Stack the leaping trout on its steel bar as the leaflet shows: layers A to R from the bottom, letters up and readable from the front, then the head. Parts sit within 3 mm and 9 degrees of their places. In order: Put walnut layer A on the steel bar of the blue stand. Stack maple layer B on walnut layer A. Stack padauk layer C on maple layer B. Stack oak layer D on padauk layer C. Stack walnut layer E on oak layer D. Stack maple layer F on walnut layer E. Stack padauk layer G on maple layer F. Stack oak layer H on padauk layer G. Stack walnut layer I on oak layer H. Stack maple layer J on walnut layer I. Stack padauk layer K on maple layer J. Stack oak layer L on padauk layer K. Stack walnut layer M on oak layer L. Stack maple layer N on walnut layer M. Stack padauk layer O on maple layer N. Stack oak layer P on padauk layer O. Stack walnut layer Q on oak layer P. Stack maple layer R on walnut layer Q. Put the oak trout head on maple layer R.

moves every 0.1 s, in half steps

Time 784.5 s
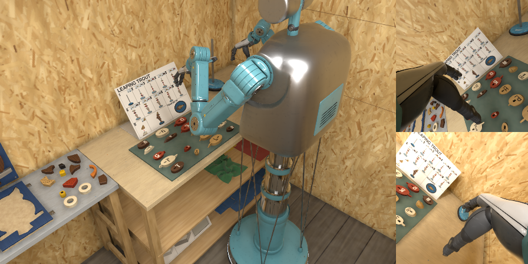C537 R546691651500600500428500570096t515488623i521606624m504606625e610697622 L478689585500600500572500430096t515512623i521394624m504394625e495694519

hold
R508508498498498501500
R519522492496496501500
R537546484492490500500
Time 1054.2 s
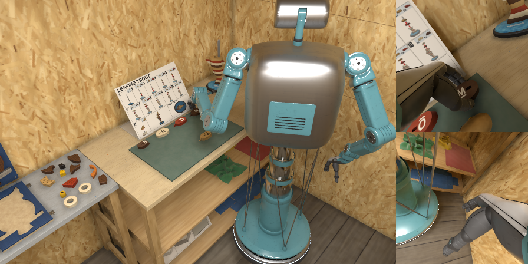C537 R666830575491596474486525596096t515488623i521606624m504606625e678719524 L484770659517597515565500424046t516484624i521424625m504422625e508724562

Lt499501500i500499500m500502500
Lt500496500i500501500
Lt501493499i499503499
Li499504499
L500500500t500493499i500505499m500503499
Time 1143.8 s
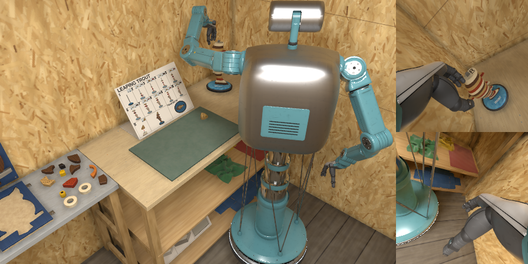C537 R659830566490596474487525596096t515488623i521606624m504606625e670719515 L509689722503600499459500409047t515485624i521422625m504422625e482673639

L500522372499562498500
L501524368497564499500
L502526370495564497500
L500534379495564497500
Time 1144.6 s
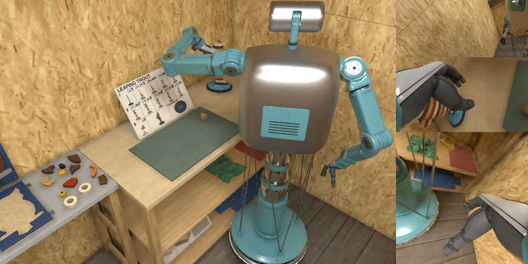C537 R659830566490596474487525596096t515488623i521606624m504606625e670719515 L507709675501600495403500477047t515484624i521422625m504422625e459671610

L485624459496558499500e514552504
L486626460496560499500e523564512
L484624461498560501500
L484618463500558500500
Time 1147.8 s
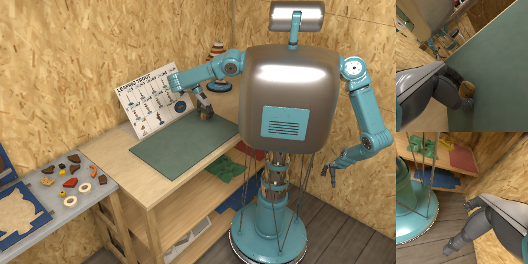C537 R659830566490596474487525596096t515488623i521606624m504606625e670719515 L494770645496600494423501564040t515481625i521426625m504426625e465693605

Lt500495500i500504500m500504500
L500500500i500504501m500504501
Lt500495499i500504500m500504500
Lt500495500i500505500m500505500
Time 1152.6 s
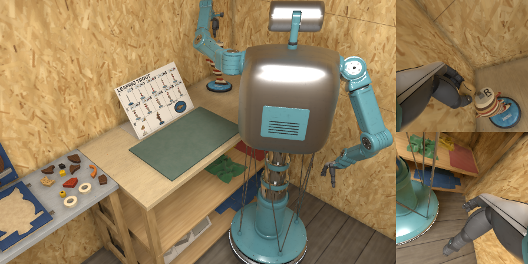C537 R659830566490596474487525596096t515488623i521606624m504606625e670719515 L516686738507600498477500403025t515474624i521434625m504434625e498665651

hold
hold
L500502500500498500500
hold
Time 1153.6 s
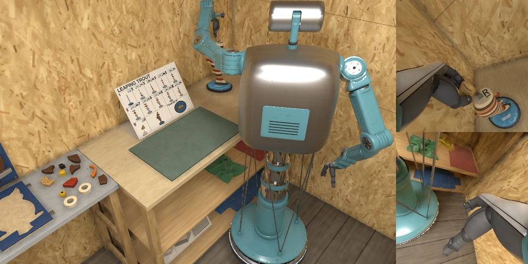C537 R659830566490596474487525596096t515488623i521606624m504606625e670719515 L517686737506600498477500403025t515474624i521434625m504434625e498666650

L521504481500502500500
L521504479
L517506482499502498500
L513508488
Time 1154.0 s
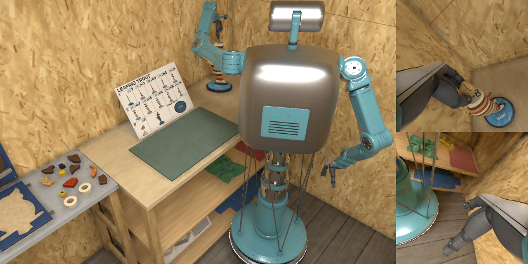C537 R659830566490596474487525596096t515488623i521606624m504606625e670719515 L521687734506600498476500403025t515474624i521434625m504434625e495670648

L506508494500502500500
L502510499
L500512500
L500512500
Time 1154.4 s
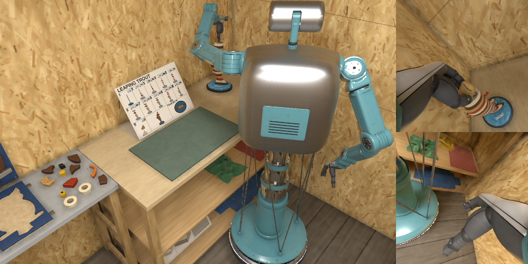C537 R659830566490596474487525596096t515488623i521606624m504606625e670719515 L522689733506600498475500403025t515474624i521434625m504434625e494672648

L500508500e493498498
hold
L500502500t500492498i500504499m500502499
hold
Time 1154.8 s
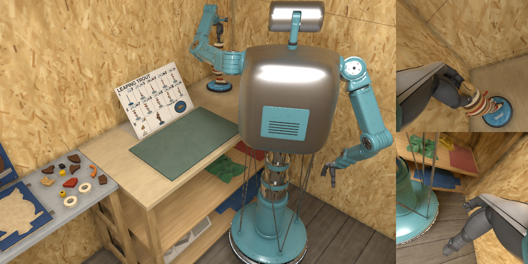C537 R659829566490596474487525596096t515488623i521606624m504606625e670719515 L522690732506600498475500403025t515474624i521434625m504434625e493672647

hold
hold
L500502500
L500506500
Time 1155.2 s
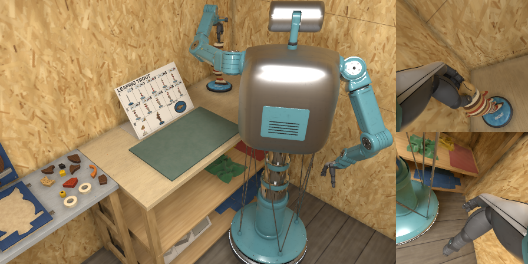C537 R659830566490596474487525596096t515488623i521606624m504606625e670719515 L522691732507600498475500403025t515474624i521434625m504434625e493672647

L500510500
L500512500
L500512500
L501508502
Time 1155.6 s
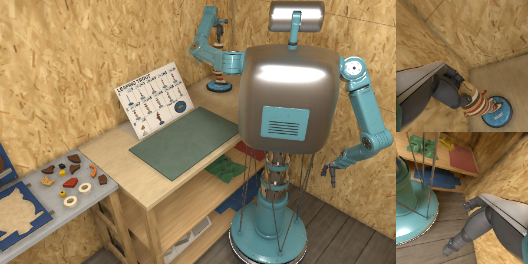C537 R659830566490596474487525596096t515488623i521606624m504606625e670719515 L522693732507600498475500403025t515474624i521434625m504434625e493673647

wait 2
Lt500495499i500503499
Lt500498500i500501500m500501500
Lt500501500i500499500m500499500
Lt500501500i500498500m500498500
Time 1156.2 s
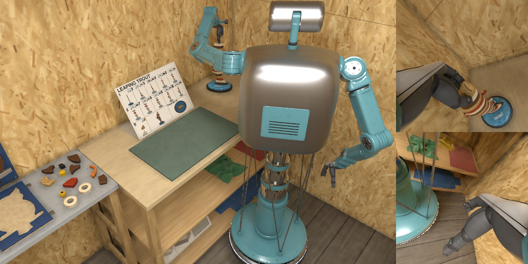C537 R659830566490596474487525596096t515488623i521606624m504606625e670719515 L522693733507600498475500403027t515476625i521433625m504434625e493673647

L500500500t500501500i500498500m500497500
L500498500t500502500i500497500m500497500
L496494499t500505500i500493500m500494500
L488488502t500510500i500489500m500489500
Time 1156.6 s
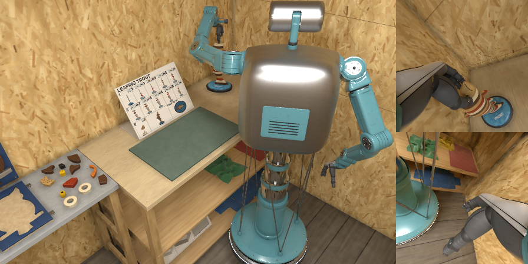C537 R659830566490596474487525596096t515488623i521606624m504606625e670719515 L522692733507600498475500403036t515479624i521427625m504428625e493673647

L478476505t500515500i500485500m500485500
L471466507t500515500i500485500m500485500
L465460509t500510500
L463460507
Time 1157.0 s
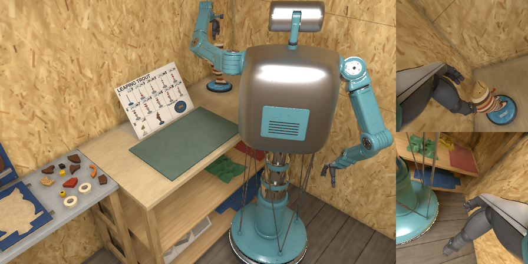C537 R659830566490596474487525596096t515488623i521606624m504606625e670719515 L516686734507600498475500403067t515494625i521412626m504412625e493668648

L460460498
L455462484
L449466463
L447468443
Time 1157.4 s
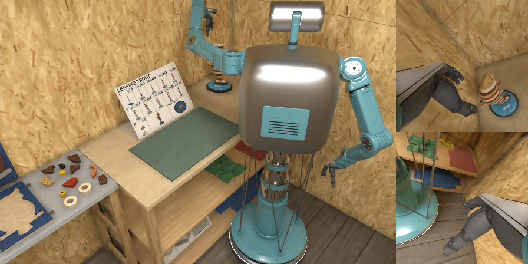C537 R659830566490596474487525596096t515488623i521606624m504606625e670719515 L505677729507600499475500403070t515496625i521411626m504411625e489664646

L446472433
L451476436
L462482451
L476488470
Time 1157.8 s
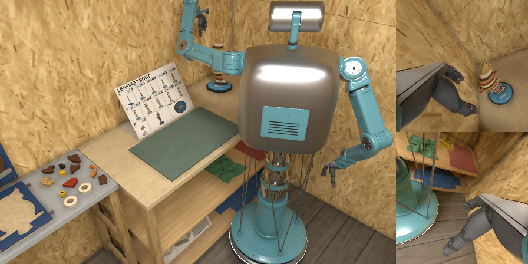C537 R659829566490596474487525596096t515488623i521606624m504606625e670719515 L496673718506600499475500403070t515496625i521411626m504411625e478665638

L490494486
hold
hold
hold
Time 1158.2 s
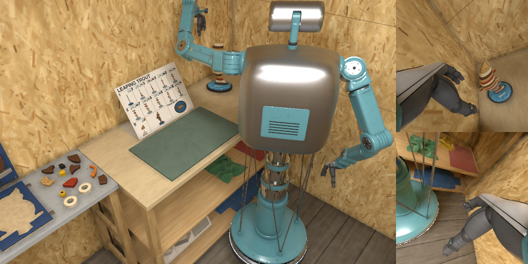C537 R659830566490596474487525596096t515488623i521606624m504606625e670719515 L495672716506600498475500403070t515496625i521411626m504411625e477665637

hold
hold
hold
hold
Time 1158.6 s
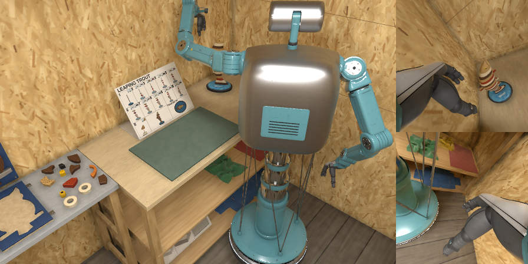C537 R659830566490596474487525596096t515488623i521606624m504606625e670719515 L495672716506600498475500403070t515496625i521411626m504411625e477665637

done
